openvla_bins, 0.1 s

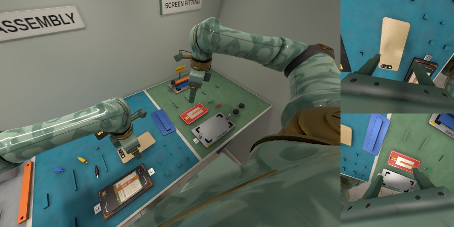R 100 -86 493, 0 62 79, 33 -74 58, 80. L -149 133 464, 0 63 77, 61 62 -50, 87. Base. Camera 1328, 0 -63 -78

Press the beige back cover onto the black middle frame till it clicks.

128 128 128 128 128 128 184 128 130 136 128 128 128 203 128 128 128
